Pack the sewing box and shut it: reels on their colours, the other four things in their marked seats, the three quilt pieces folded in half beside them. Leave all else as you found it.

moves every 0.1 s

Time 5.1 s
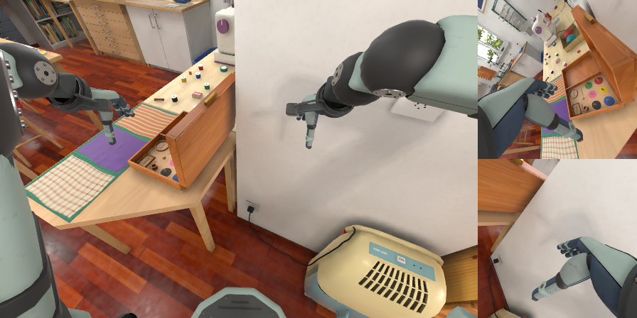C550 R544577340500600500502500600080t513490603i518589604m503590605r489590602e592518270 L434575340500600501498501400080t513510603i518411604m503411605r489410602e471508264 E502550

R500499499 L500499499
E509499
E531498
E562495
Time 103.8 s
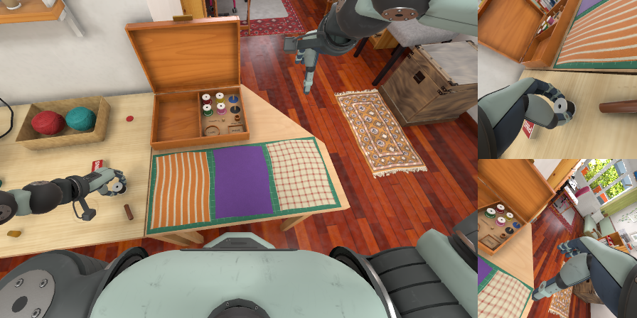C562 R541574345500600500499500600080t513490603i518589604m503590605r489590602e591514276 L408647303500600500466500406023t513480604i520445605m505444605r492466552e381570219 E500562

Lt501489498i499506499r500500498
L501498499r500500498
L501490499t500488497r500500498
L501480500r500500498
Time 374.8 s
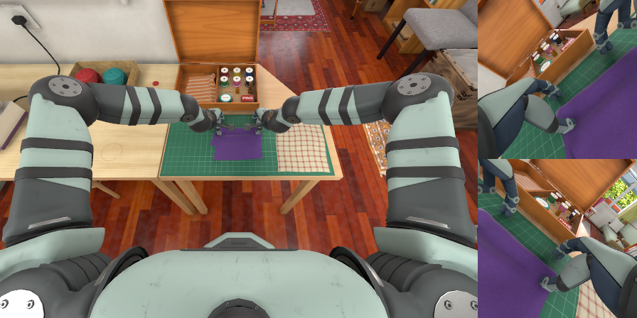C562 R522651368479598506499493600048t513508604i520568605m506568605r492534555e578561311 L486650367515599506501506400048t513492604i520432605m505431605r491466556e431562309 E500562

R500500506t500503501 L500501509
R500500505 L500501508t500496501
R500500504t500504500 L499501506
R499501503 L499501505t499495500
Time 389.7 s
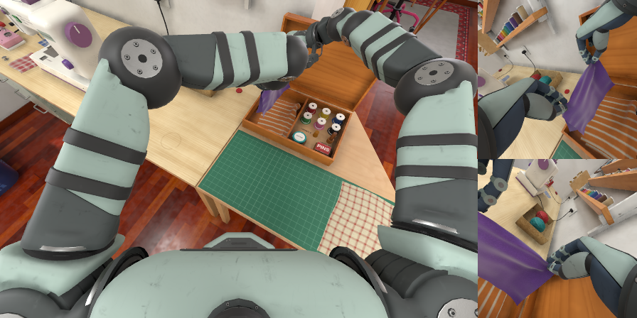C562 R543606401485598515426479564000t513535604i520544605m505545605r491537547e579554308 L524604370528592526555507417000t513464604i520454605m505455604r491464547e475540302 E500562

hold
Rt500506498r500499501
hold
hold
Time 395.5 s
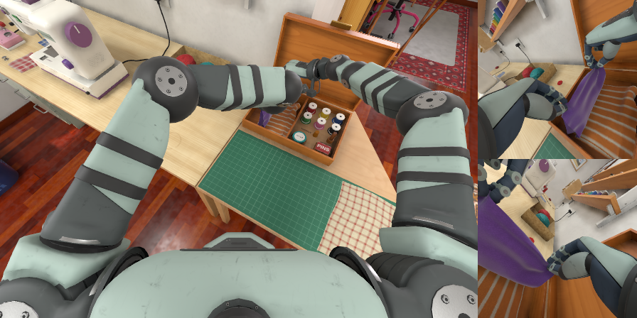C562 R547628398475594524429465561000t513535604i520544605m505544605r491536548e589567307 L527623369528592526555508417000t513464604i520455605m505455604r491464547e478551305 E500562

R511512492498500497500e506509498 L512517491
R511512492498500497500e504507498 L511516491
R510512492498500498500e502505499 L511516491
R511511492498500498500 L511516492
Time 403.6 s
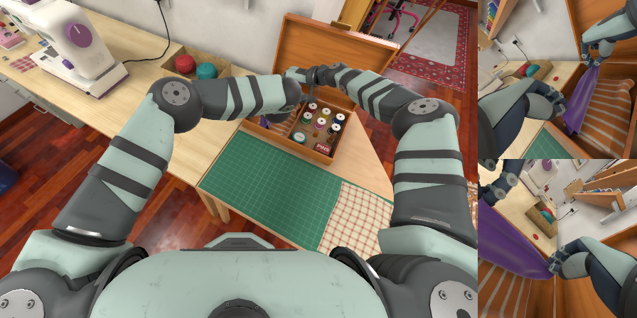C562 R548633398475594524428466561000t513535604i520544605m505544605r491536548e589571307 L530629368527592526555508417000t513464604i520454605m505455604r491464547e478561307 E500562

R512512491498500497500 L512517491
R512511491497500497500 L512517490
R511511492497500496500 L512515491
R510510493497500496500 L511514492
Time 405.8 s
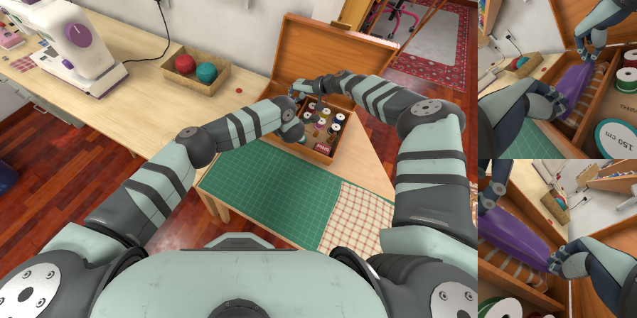C562 R558643392486598515425479563000t513535604i520544605m505544605r491536548e591571306 L540642362527593526554507416000t513464604i520454605m505455604r491464547e480591304 E500562

Le491522496
Le490522496
Le490521496
Le492518495
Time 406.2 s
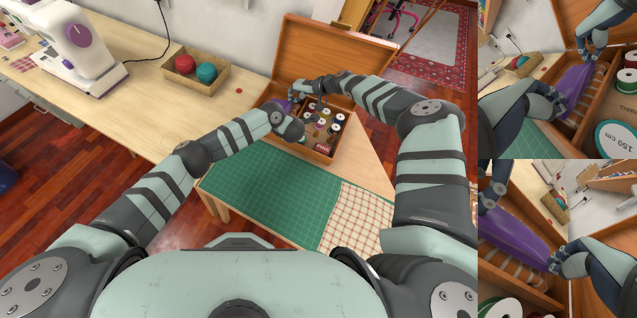C562 R558643392486598515425479563000t513535604i520544605m505544605r491536548e591571306 L540642362527593526555507417000t513464603i520455605m505455604r491464547e476601302 E500562

Le492516495
L499498498e492514495
Le493512496
Le495510496
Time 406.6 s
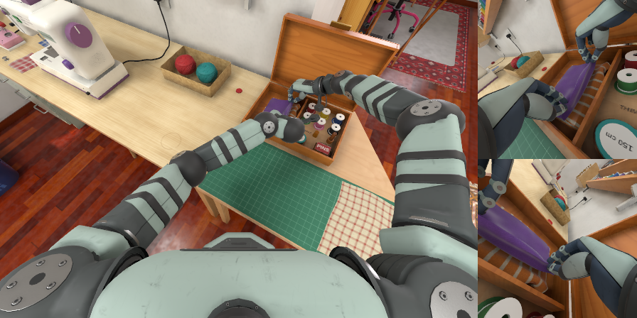C562 R558643392486598515425479563000t513535604i520544605m505544605r491536548e591571306 L540642362527593526555507417000t513464603i520455605m505455604r491464547e473608299 E500562

Le497508496
R501498498 L505497496
R503498496 L512494493
R504498496 L514494492
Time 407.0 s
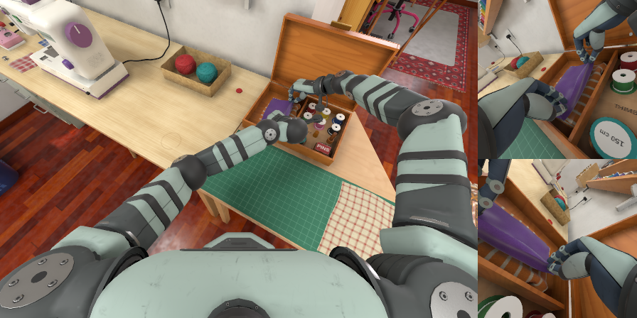C562 R559642392486598515425479563000t513535604i520544605m505544605r491536548e592571305 L543641360527593526555507417000t513464603i520455605m505455604r491464547e474609298 E500562

R503498496 L511496493
R501498497 L507497495
R501498498 L505498497
L502499498
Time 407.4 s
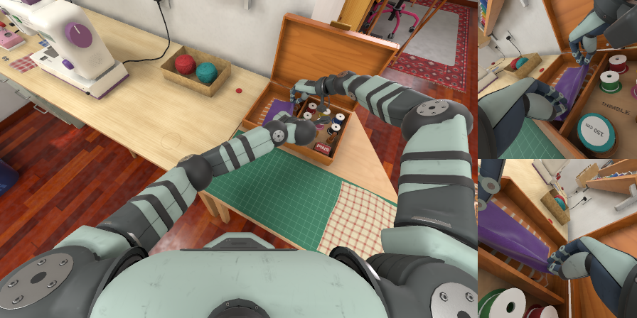C562 R560642391486598515425479563000t513535604i520544605m505544605r491536548e593570305 L546640359527593526555507417000t513464603i520455605m505455604r491464547e478608297 E500562

hold
R499499499
hold
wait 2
R497486500501500501500 L497486500
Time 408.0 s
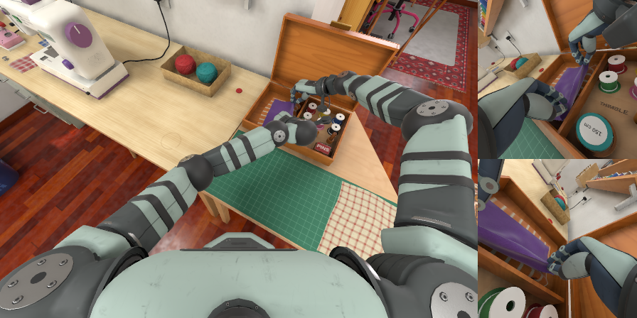C562 R560642391486598515425479563000t513535604i520544605m505544605r491536548e593570305 L547640359527593526555507417000t513464603i520455605m505455604r491464547e478608297 E500562

R495473501503500503500 L493472502501499501500
R492467502504501504500 L489466505
R489468504503501504500 L487466506
R485467507503500504500e498494500 L483464509501499501500
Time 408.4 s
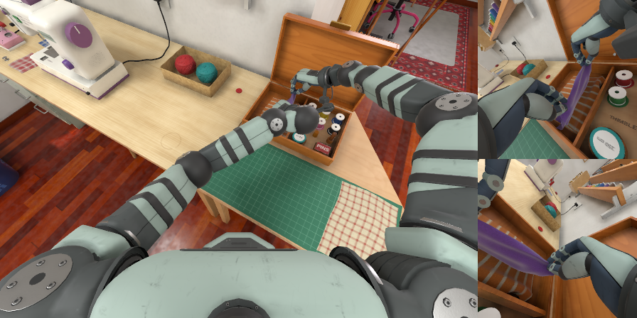C562 R557630393481596520427472563000t513535604i520544605m505544605r491536548e594565304 L543628361526593527556508417000t513464603i520455605m505455604r491464547e477606299 E500562

R482466510503500504500 L479462512
R479467512503501504500 L475463514
R475469513504501504500 L472467515500499501500
R473475513504501503500 L470473515501499501500
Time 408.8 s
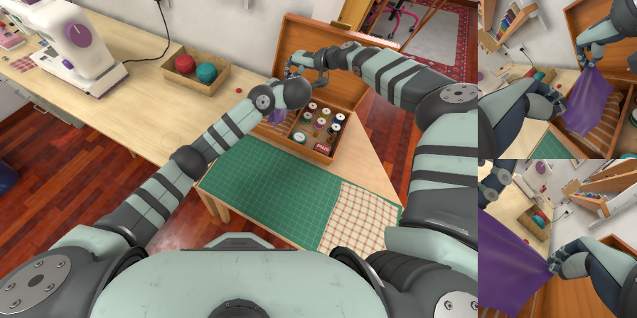C562 R548616399475594524430465562000t513535604i520544605m505544605r491536548e591561305 L533612367525593528557509418000t513464603i520455605m505455604r491464547e474603301 E500562

R471480514504500503500 L470478516501499501500
R471485515503500504500 L469484516
R471490515503501504500 L470490516501499501500
R471496514504501504500 L469495516501499501500
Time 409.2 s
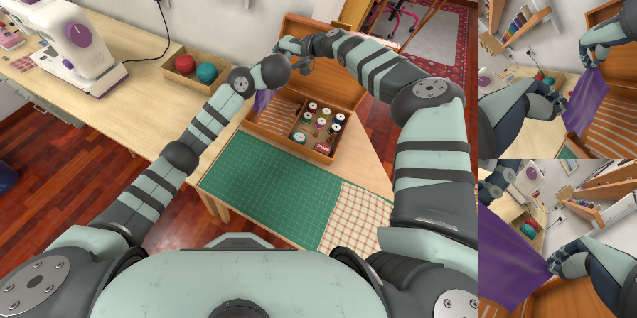C562 R536610406470591529432459561000t513535604i520544605m505544605r491536548e582563309 L520605374523593529558511419000t513464603i520455605m505455604r491464547e468602304 E500562

R471500513504501504500 L470498516501499501500
R475503511504501504500 L474501513
R479504508504500504500 L479503510501500501500
R487507504504500504500 L486506506501499501500
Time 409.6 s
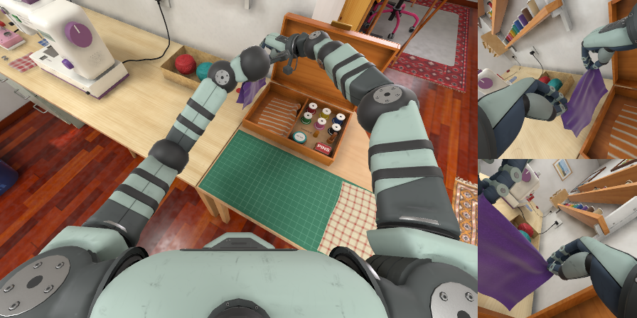C562 R525611411465587534435451558000t513535604i520544605m505544605r491536548e571570312 L509606380522593530558513419000t513464603i520455605m505455604r491464547e462602305 E500562

R493512501504501504500 L492510503501499501500
R497517499504501504500 L496514501
R498519497503501503500 L498516500
R499512497502500502500 L498511499500499501500
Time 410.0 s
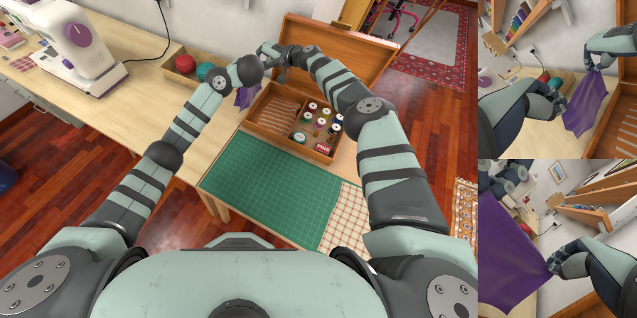C562 R523618412461584538439445557000t513535604i520544605m505544605r491536548e569577312 L507611382521593531559514420000t513464603i520455605m505455604r491464547e459604304 E500562

R499504497501500501500
hold
hold
hold
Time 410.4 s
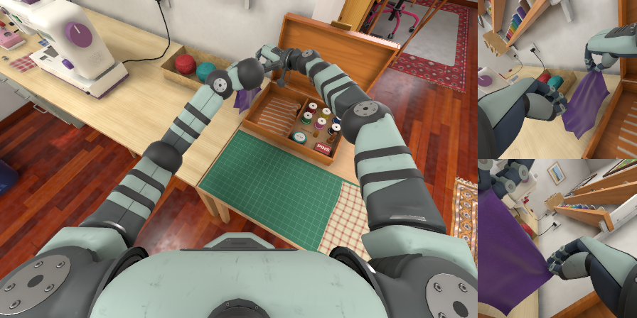C562 R523619413460583539439444556000t513535604i520544605m505544605r491536548e569579312 L507612382519593531559514421000t513464603i520455605m505455604r491464547e458604304 E500562

hold
hold
L499499499
hold
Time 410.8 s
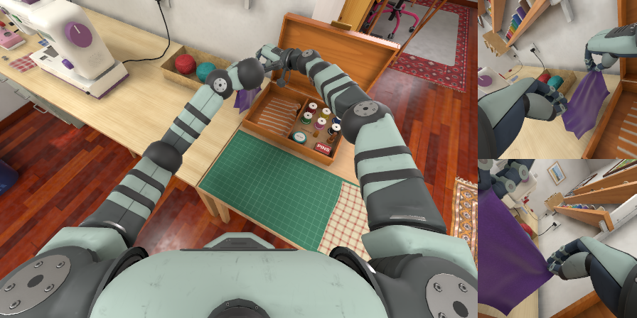C562 R523619412460583539439444556000t513535604i520544605m505544605r491536548e569579312 L507612382519593531559514421000t513464603i520455605m505455604r491464547e458604304 E500562

R499498496
hold
hold
hold
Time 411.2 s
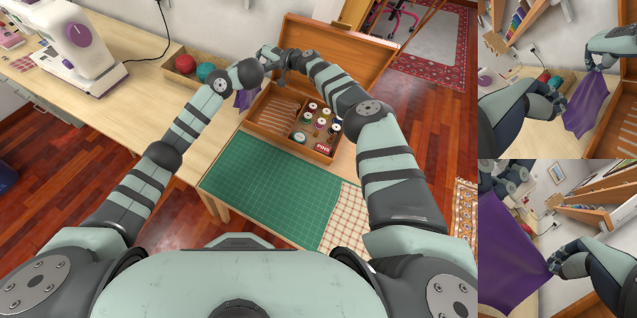C562 R523619412460583539439444556000t513535604i520544605m505544605r491536548e570578312 L507612382519593531559514421000t513464603i520455605m505455604r491464547e458604304 E500562

hold
hold
hold
hold
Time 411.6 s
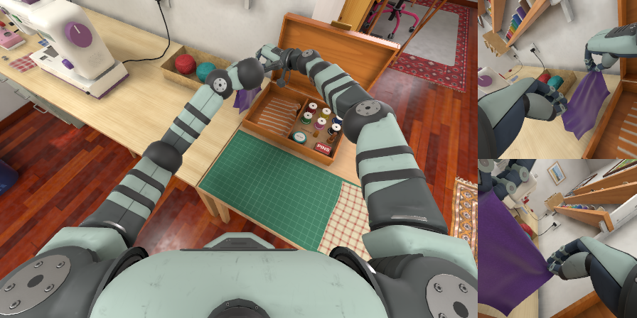C562 R523619412460583539439444556000t513535604i520544605m505544605r491536548e570578312 L507612382519593531559514421000t513464603i520455605m505455604r491464547e458604304 E500562

hold
hold
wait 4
R500500497 L500500499
R502505497498500498500 L501506498
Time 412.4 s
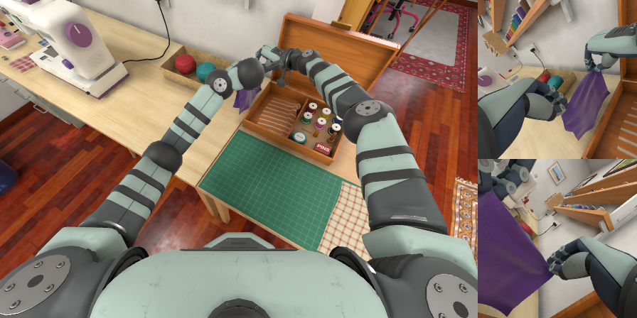C562 R523619412460583539439444556000t513535604i520544605m505544605r491536548e570578312 L507613382519593531559514421000t513464603i520455605m505455604r491464547e458604304 E500562

R504511496497499496500 L503513497499501499500
R507512494496499495500 L506516496
R511511492496500495500 L510514494499500500500
R520508487496500495500 L520512488499500500500
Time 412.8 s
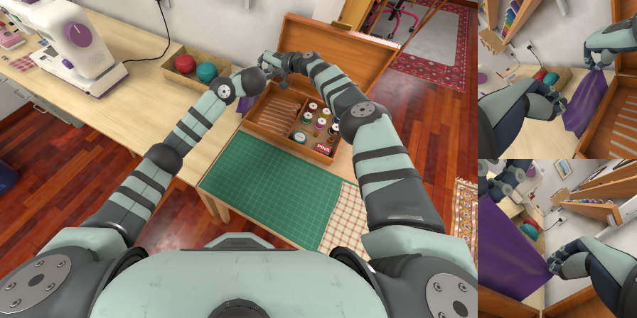C562 R527625411465587534435451559000t513535604i520544605m505544605r491536548e569579312 L510619380520593530559513420000t513464603i520455605m505455604r491464547e459605303 E500562

R528507482496499495500 L529510483499500499500
R531509482496499495500 L532511481498500500500
R528513483496499495500t501509497i498494498m500496498 L530514482498500500500
R523517485495499495500t500507497i499495498m500497498r500501499 L526520484
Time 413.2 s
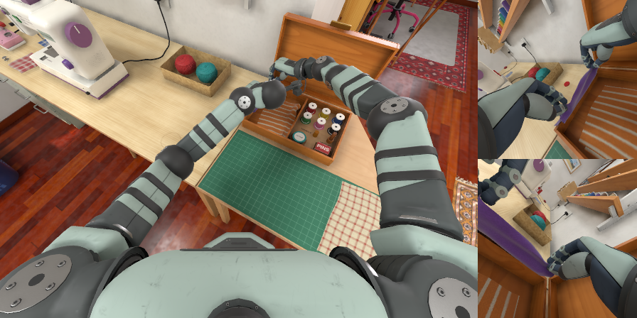C562 R537629405471591529432459560000t513535604i520544605m505544605r491536548e581574310 L521623374520594528559511420000t513464603i520455605m505455604r491464547e466606302 E500562

R520518487495499495500t500506498 L524524485499500499500
R518519488496500495500 L521526486
R518518488496500495500m500497499 L520525486499500500500
R516516489496499495500r500499501 L518523487498500500500
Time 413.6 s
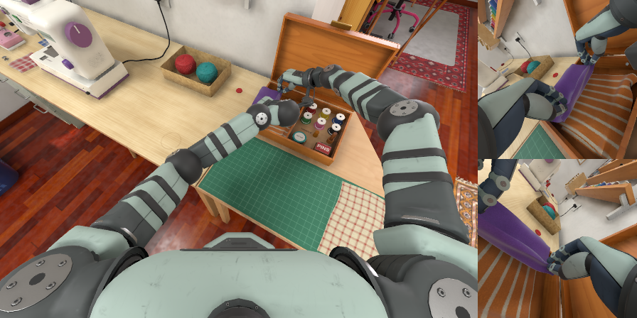C562 R548638399478595522428469563000t513535604i521544605m505545605r491537547e585574308 L533636368521594526559509420000t513464603i520455605m505455604r491464547e472607300 E500562

R514514490496499495500 L517520489
R512511492496500495500 L514516491499500499500
R509508493496500495500 L511511492499500499500
R504503495497499497500 L506506494
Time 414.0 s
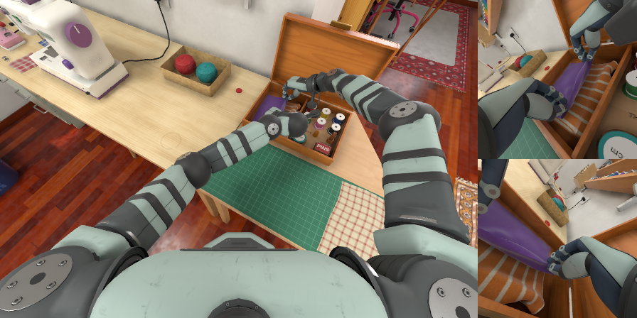C562 R554644396485598516426478564000t513535604i521544605m506544605r491536548e585575308 L539643364521595524559507420000t513464603i520455605m505455604r491464547e477607298 E500562

R501500497
hold
hold
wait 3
R498498499
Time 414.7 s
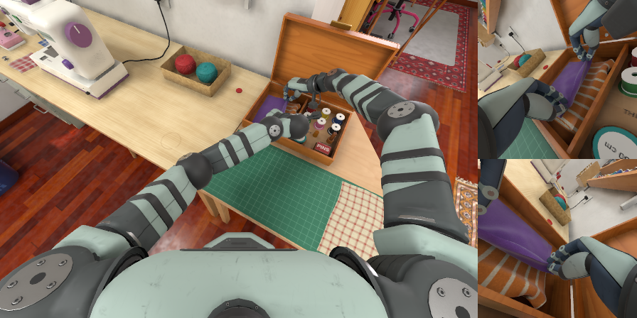C562 R554644396485598515425479563000t513535604i521544605m506544605r491536548e585575308 L540644364521595524559507420000t513464603i520455605m505455604r491464547e477607298 E500562

hold
hold
hold
R503502497 L502502497
R506505495 L505504495
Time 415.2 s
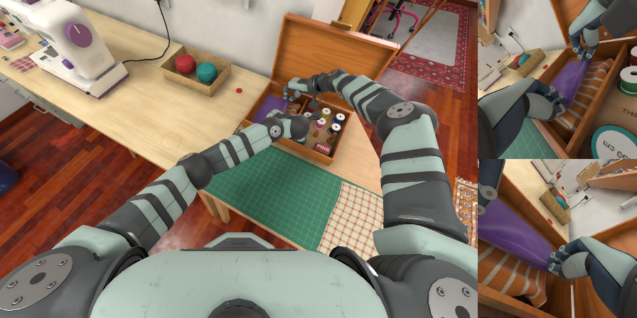C562 R555645396485598514425479563000t513535604i521544605m506544605r491536548e585575308 L541645363521595524559507420000t513464603i520455605m505455604r491464547e478607298 E500562

R508506494 L506506495
R507506494 L505506495
L502503496
R500500497 L500500498
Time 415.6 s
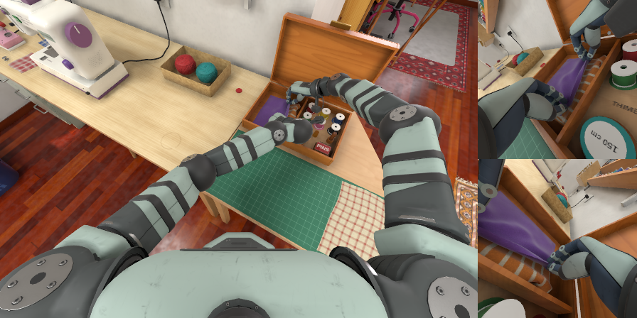C562 R557647394485598515425479563000t513535604i521544605m506545605r491536548e586576308 L543647362521595524559507420000t513464603i520455605m505455604r491464547e479607297 E500562

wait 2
Ri498496499 Lt500496499i499504499
Rt500501499i499500499m500501499r500500502 Lt500500499i499501499m500498500r500501502
R498500499t500493500i499507500m500507500r500499504 Lt500508501i500494500m501493501r500501504
Rt499487501i500511500m500511500r500500505 Lt499513501i500490500m501489501r500503506
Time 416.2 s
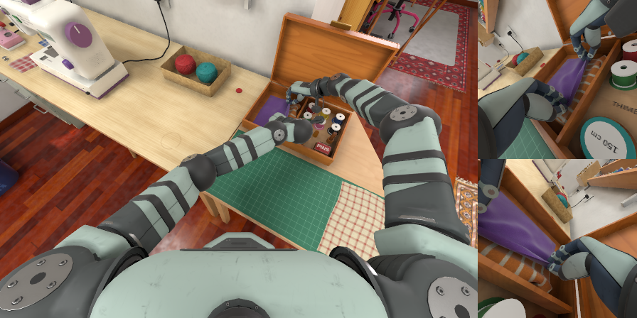C562 R557647394485598515425479563000t513534603i520546605m506547605r491535550e586577308 L543647362521595524559507420000t513466603i520453605m505453604r491465549e479607297 E500562

Rt499487501i500511500m500510500r500499505 Lt500512501i500490500r500502506
Rm500506500r500499504 Lr500501505
Rt500497500 Lt500503500
hold
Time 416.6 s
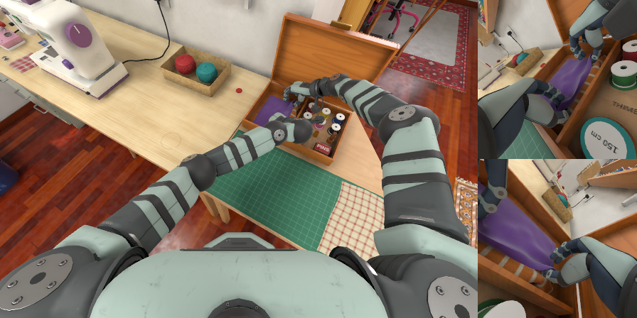C562 R557647394485598515425479563022t512522604i520557605m506557605r491534555e586577308 L543647362521595524559507420021t513478604i520444605m506444605r491467556e479607297 E500562

hold
R498498499 L497499500
R497498499 L496499501
R496498500
R496499500 L497499500
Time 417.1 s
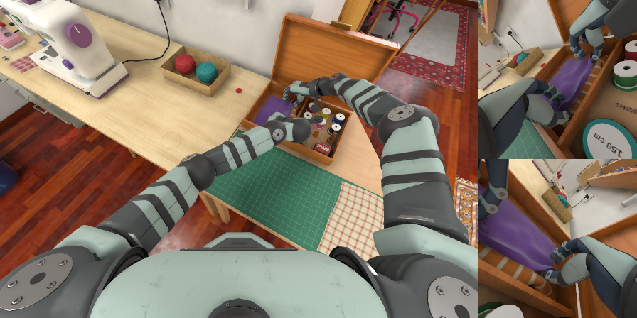C562 R557647395485598515425479563022t512522604i520557605m506557605r491534555e585577308 L542647363521595524559507420021t513478604i520444605m506444605r491467556e479607297 E500562

R497499499 L497499500
R498498499 L497499500
L498498499
hold
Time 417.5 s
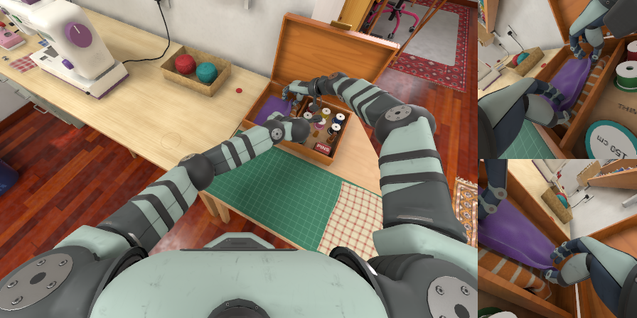C562 R556647395485598515425479563022t512522604i520557605m506557605r491534555e585577308 L541647363521595524559507420021t513478604i520444605m506444605r491467556e478607297 E500562

hold
hold
hold
R499496498 L499496499
R499492498 L499493499
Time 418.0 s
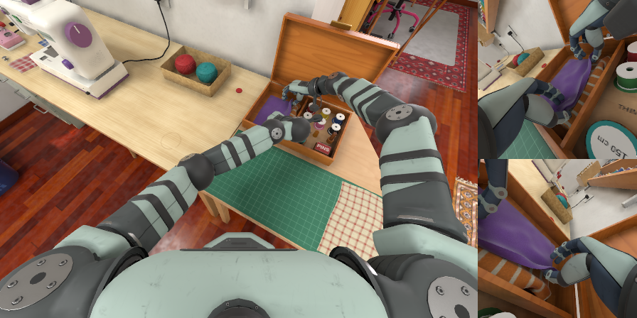C562 R556646395485598515425479563022t512522604i520557605m506557605r491534555e585577308 L541646363521595524559507420021t513478604i520444605m506444605r491467556e478607297 E500562

R499487498 L499488499
R499484498 L498484499
R497480499 L497480500
R495477500 L495478501
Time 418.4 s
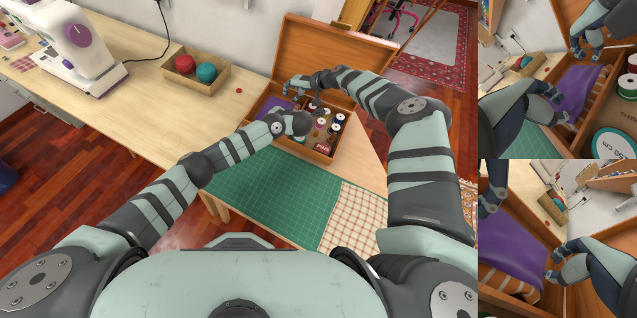C562 R555639396485598515425479563022t512522604i520557605m506557605r491534555e586572308 L541639363521595524559507420021t513478604i520444605m506444605r491467556e478606298 E500562

R494476501 L494477502
R494478501 L493479502
R494483501 L494483502
R495488501 L495488501
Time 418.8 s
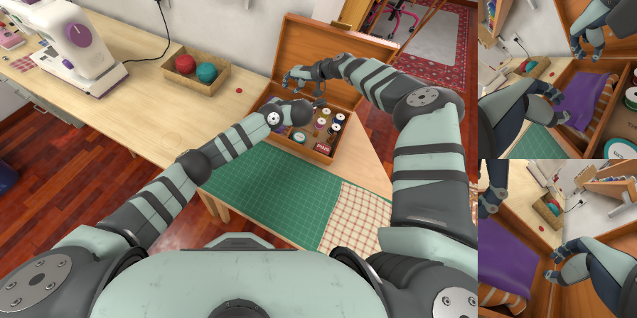C562 R553631397485598515425479563022t512522604i520557605m506557605r491534555e586566308 L539631365522595524559507420021t513478604i520444605m506444605r491467556e477605299 E500562

hold
R499497499 L499498500
L499499499
hold
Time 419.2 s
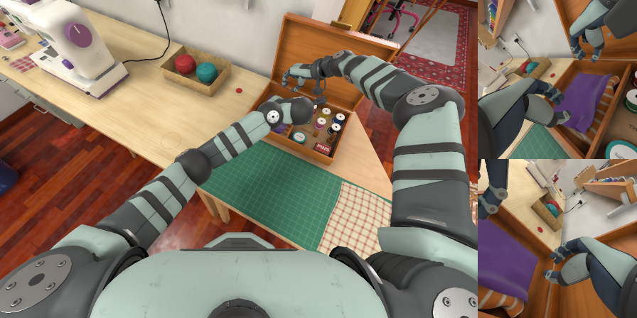C562 R553630397485598515425479563022t512522604i520557605m506557605r491534555e586565308 L538630365521595524559507420021t513478604i520444605m506444605r491467556e477605299 E500562

hold
hold
Re501506500 L498503500498500499500
L496508501495499498500
L494512502492498497500
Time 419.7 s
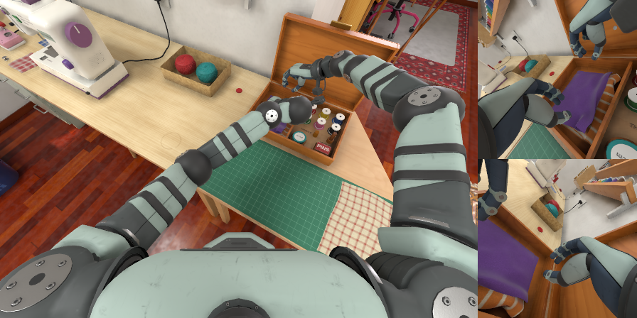C562 R553631397485598515425479563022t512522604i520557605m506557605r491534555e586566308 L538632365523595521560503420021t513478604i520444605m506444605r491467556e477605299 E500562

L493515503490498496500
L493517502489498496500
L494518501491498496500
L496517501495499497500
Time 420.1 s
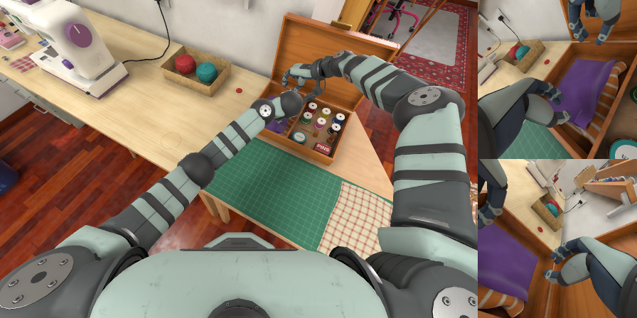C562 R553630397485598515425479563022t512522604i520557605m506557605r491534555e586566308 L536639366528596507562488422021t513478604i520444605m506444605r491467556e479606297 E500562

L497516500
L498512499
L499508499
L499503499
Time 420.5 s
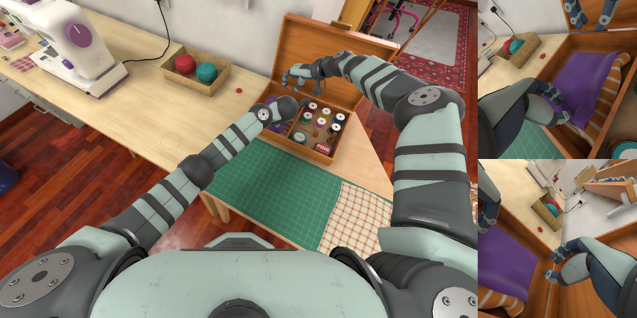C562 R553630397485598515425479563022t512522604i520557605m506557605r491534555e586566308 L535645366529596506562486423021t513478604i520444605m506444605r491467556e478608297 E500562

hold
hold
L499501499
L499503498
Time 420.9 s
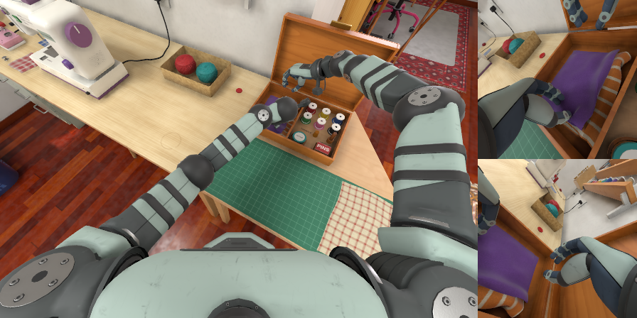C562 R553630397485598515425479563022t512522604i520557605m506557605r491534555e586566308 L535646366529596506562486423021t513478604i520444605m506444605r491467556e478608297 E500562

L499503498
L498502499
L498502499
hold
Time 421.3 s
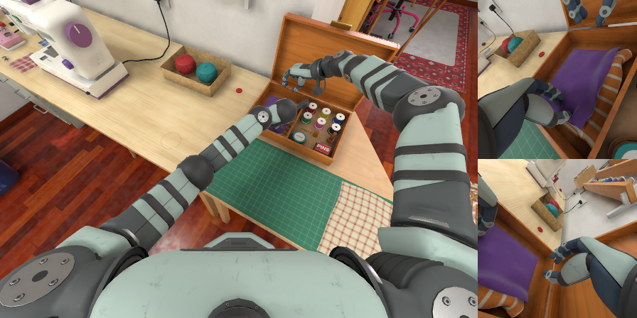C562 R553630397485598515425479563022t512522604i520557605m506557605r491534555e586566308 L535647366529596506562486423021t513478604i520444605m506444605r491467556e478608297 E500562

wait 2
L499500499
L499501499
L498500500
L496499502
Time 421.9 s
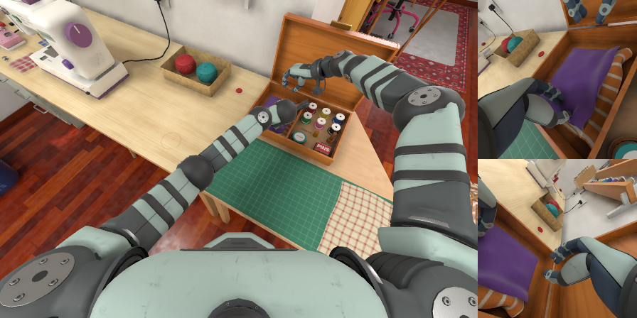C562 R553630397485598515425479563022t512522604i520557605m506557605r491534555e586566308 L535648366529596506562486423021t513478604i520444605m506444605r491467556e478608297 E500562

L495500505m499499500
L494500506
L494499506
R499499498 L494499505m500498501
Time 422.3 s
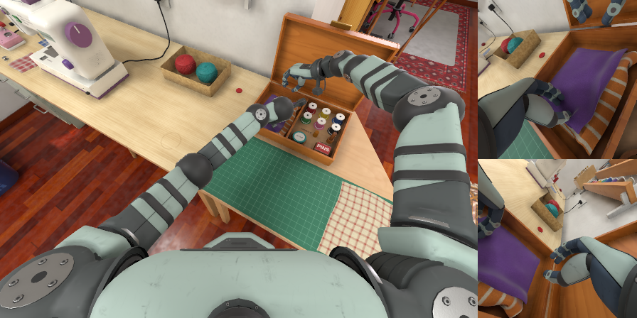C562 R553630397485598515425479563022t512522604i520557605m506557605r491534555e586566308 L533648369529596506562486423021t513478604i520444605m505444605r491467556e477607298 E500562

L494499504
L495499503
Lm500498501
hold
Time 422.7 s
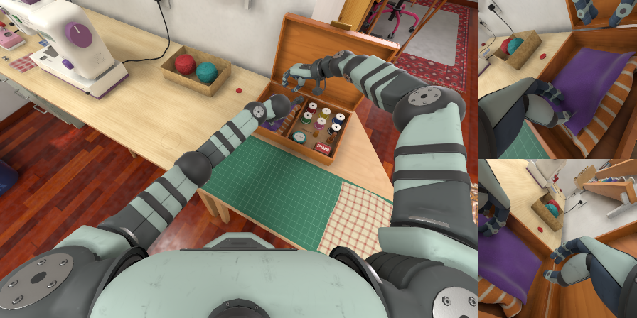C562 R553630397485598515425479563022t512522604i520557605m506557605r491534555e586566308 L531648371529596506562486423021t513478604i520444605m505444605r491467556e477606298 E500562

hold
L499496499m501498501
L498491499
L499483499m500499500
L499478498m500501499
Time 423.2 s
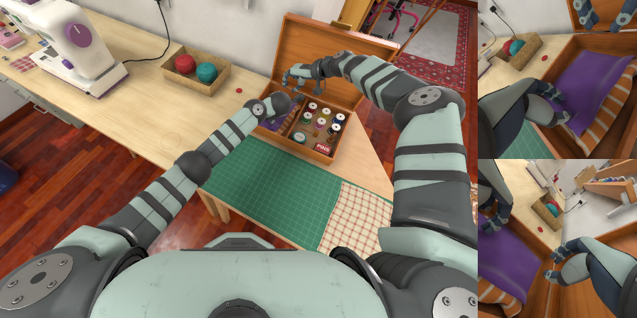C562 R553631397485598514425479563022t512522604i520557605m506557605r491534555e586566308 L531644371529596506562486423022t513478604i520444605m506442606r491467556e477606299 E500562

L499484498500500500500
hold
L499499499
hold
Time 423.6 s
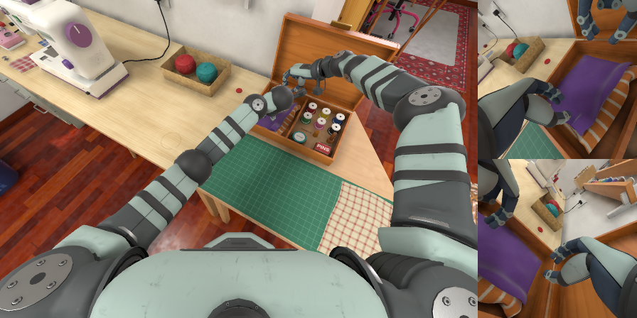C562 R553630397485598515425479563022t512522604i520557605m506557605r491534555e586566308 L531640371529596506562486423022t513478604i520444605m506443605r491467556e477605299 E500562

L499497499t500502500i500498500m500498500
L497490497t500506500i500494500m500495500
L494481495t500509500i500491500m500492500
L486473489t500511500i500489500m500490500
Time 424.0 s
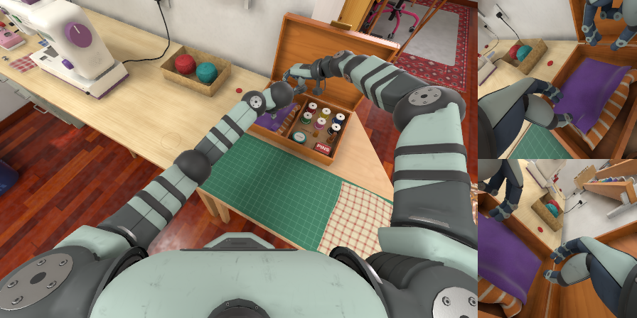C562 R553631397485598515425479563022t512522604i520557605m506557605r491534555e586566308 L530635369529596506562486423035t513484604i520436605m506437605r491467556e476605299 E500562

L478468484t500511500i500489500m500489500e490516494
L471470479t500512500i500489500m500489500e485522491
L467475475t500511500i500489500m500489500e482523490
L468483476500504501500t500508500e480520491
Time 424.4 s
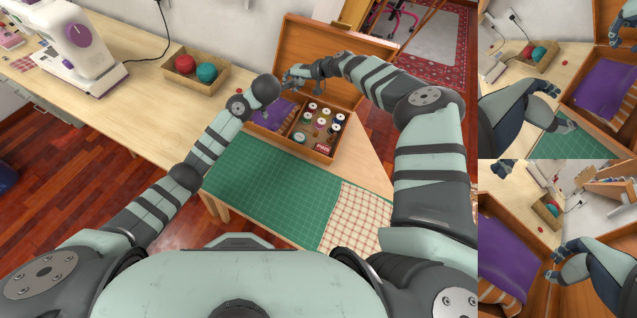C562 R553630397485598515425479563022t512522604i520557605m506557605r491534555e586566308 L518623360529596506561486422063t512498605i520422605m506423605r491467556e470614295 E500562

L471490480501509502500e480518491
L474495483502513503500e481517490
L475497485502515504500e482517489
L475499485503515504500e482517487
